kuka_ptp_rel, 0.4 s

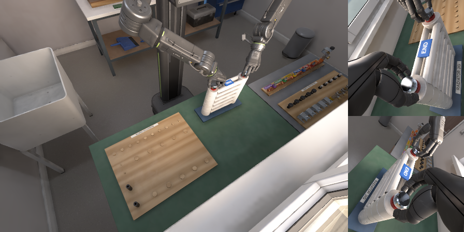R joints 84 41 -114 92 114 -33 -48, 497 -108 1035, 0 -1 -100, 17 99 -1, 35, tips 13 16 104, 20 63 105, 5 63 105, -8 35 55, -19 33 49. L joints 92 39 -126 104 53 -23 44, 502 93 1034, -1 0 -100, -68 74 1, 34, tips 13 -16 104, 20 -63 105, 5 -63 105, -8 -34 54, -18 -33 48. Torso joints 929. Base. Camera 885 -583 1642, -46 29 -84, 51 86 2

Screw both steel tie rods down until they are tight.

R: PTP_REL {A1 -5.61, A2 -10.16, A3 10.09, A4 -19.11, A5 8.39, A6 -31.94, A7 -41.39}
R: GRIP(34.7)
R: SET_ring({ring_x 0.0, ring_y -1.1, ring_z 0.6})
R: SET_little({little_x 0.5, little_y -1.2, little_z 2.0})
L: PTP_REL {A1 -12.33, A2 -2.33, A3 14.87, A4 5.29, A5 -17.60, A6 -36.34, A7 40.77}
L: GRIP(34.2)
L: SET_ring({ring_x 0.0, ring_y 0.1, ring_z 0.9})
L: SET_little({little_x 0.2, little_y 0.1, little_z 1.9})
SET_torso({t1 -1.0})
